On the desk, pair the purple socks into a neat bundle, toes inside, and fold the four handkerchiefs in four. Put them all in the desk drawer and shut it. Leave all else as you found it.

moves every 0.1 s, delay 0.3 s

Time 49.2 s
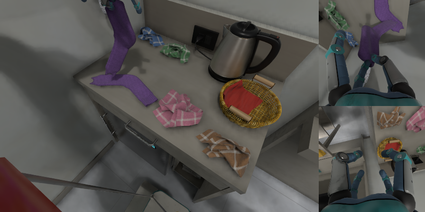C554 R579545266509594533501467594059t500464623i537500623m500536623r463500623e614515192 L468542366493590543484541410000t500504624i575500622m500492624r424500622e407512315 E531554

L495500499506488499500
L495500499505488499500
L495500498505488498500
L495499499505489498500
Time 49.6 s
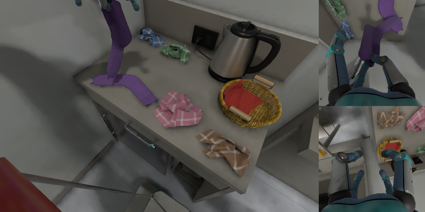C554 R579545266509594533501467594059t500464623i537500623m500536623r463500623e614515192 L465542365487587548503549413000t500504624i575500622m500492624r424500622e407514313 E531554

L496499499504492499500
L497499499503494499500
hold
hold
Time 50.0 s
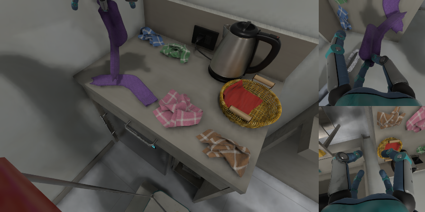C554 R579545266509594533501467594059t500464623i537500623m500536623r463500623e614515192 L463543365480583552519555419000t500504624i575500622m500492624r424500622e408516311 E531554

hold
hold
hold
hold
